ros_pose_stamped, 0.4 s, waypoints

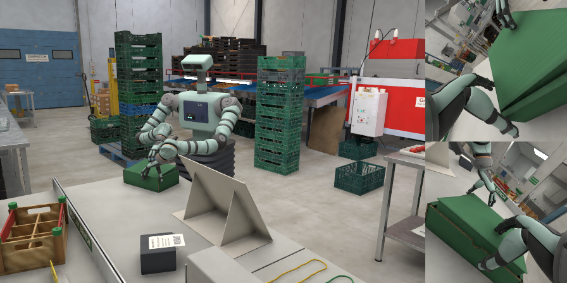R 425 -26 102, 13 14 -98, 99 -1 13, 68, tips 13 0 105, 17 79 105, 4 81 105. L 587 89 67, 9 0 -100, -22 97 -2, 81, tips 12 11 103, 18 -90 104, 4 -89 105. Base. Camera 1759 1187 655, -82 -52 -24, -54 84 1
right_pose: {position: {x: 0.4247, y: -0.0257, z: 0.1020}, orientation: {x: -0.702, y: -0.705, z: -0.097, w: 0.004}}
right_gripper: {position: 0.0675}
right_thumb: {thumb_x: 0.0128, thumb_y: -0.0001, thumb_z: 0.1047}
right_index: {index_x: 0.0173, index_y: 0.0785, index_z: 0.1050}
right_middle: {middle_x: 0.0035, middle_y: 0.0815, middle_z: 0.1054}
left_pose: {position: {x: 0.5870, y: 0.0886, z: 0.0672}, orientation: {x: -0.112, y: 0.993, z: -0.006, w: 0.042}}
left_gripper: {position: 0.0806}
left_thumb: {thumb_x: 0.0123, thumb_y: 0.0106, thumb_z: 0.1032}
left_index: {index_x: 0.0176, index_y: -0.0895, index_z: 0.1041}
left_middle: {middle_x: 0.0037, middle_y: -0.0895, middle_z: 0.1053}
base: {forward: 0.0000, left: 0.0000, turn_left: 0.000}

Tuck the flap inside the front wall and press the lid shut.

right_pose: {position: {x: 0.4230, y: -0.0260, z: 0.0941}, orientation: {x: -0.707, y: -0.704, z: -0.064, w: 0.008}}
right_gripper: {position: 0.0646}
right_thumb: {thumb_x: 0.0122, thumb_y: 0.0005, thumb_z: 0.1047}
right_index: {index_x: 0.0172, index_y: 0.0783, index_z: 0.1050}
right_middle: {middle_x: 0.0025, middle_y: 0.0755, middle_z: 0.1054}
left_pose: {position: {x: 0.5868, y: 0.0884, z: 0.0673}, orientation: {x: -0.112, y: 0.993, z: -0.006, w: 0.042}}
left_gripper: {position: 0.0802}
left_index: {index_x: 0.0175, index_y: -0.0895, index_z: 0.1041}
left_middle: {middle_x: 0.0037, middle_y: -0.0897, middle_z: 0.1053}
